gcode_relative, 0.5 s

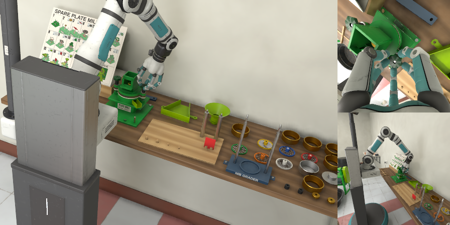R 537 -67 158, -6 32 -95, -33 -90 -28, 39, tips 0 -29 147, 28 -9 147, 17 23 146, -15 20 147, -12 -12 147. Base. Camera -1106 -655 1119, 82 22 -53, 34 -93 13

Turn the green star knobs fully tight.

G91 G1 X-0.3 Y0.0 Z0.2 A0.0 B0.0 C0.0 S38.2
M100 (little) 5.3 1.4 0.5
